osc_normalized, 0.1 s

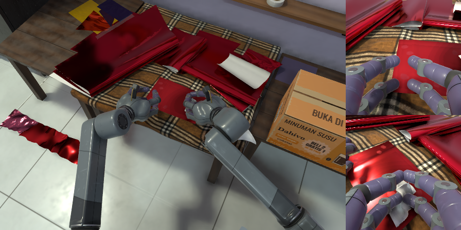R 749 -265 435, 79 13 -59, 16 -99 0, 0, tips 22 -6 177, 22 8 178, -22 8 177, -22 -11 178. L 821 -115 433, 62 -55 -56, -66 -75 0, 12, tips 22 16 176, 22 -15 176, -22 -16 176, -22 17 176. Camera 224 -12 1296, 49 -16 -86, -32 -95 0

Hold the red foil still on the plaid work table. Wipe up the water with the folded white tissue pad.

[0.050, 0.044, 0.000, 0.000, 0.000, 0.000, 1.00, 0.000, 0.000, 0.000, 0.000, 0.000, 0.000, 0.000, 0.000, 0.000, 0.000, 0.000, 0.000, 0.000, 0.001, 0.000, 0.000, 0.000, 0.000, 0.84, 0.000, 0.000, 0.000, 0.000, 0.000, 0.000, 0.000, 0.000, 0.000, 0.000, 0.000, 0.000]
